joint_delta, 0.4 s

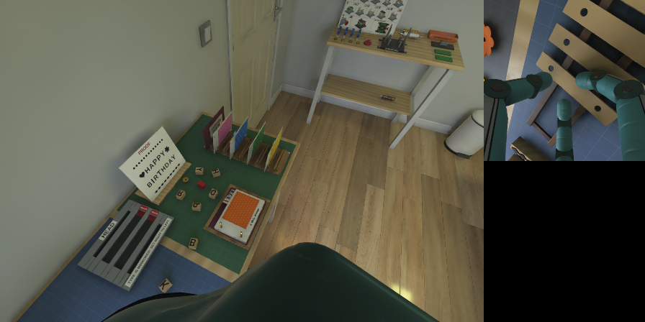R joints -50 20 76 55 -51 119, 340 486 29, -3 47 -88, 4 -88 -47, 32, tips 0 -25 152, 21 12 152, -21 12 153. Torso joints 730. Base. Head -52 52. Camera 77 -59 768, 39 -49 -78, -78 -62 0

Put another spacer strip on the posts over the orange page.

R500501482512510482501t500501500i500500500m500500500 B500500500
